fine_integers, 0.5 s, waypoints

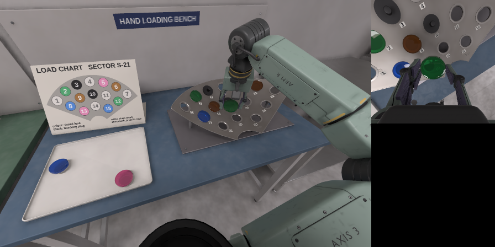R 699 -176 1022, 29 -11 -95, -28 -96 3, 56. Base. Head 0 42. Camera 239 0 1335, 74 0 -67, 0 -100 0
69853,-17558,102174,30057,-4256,4698,5606,0,0,0,18,7384

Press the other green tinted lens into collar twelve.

78153,-35071,100018,29058,-6780,6084,4706,3,-4,-2,25,7383
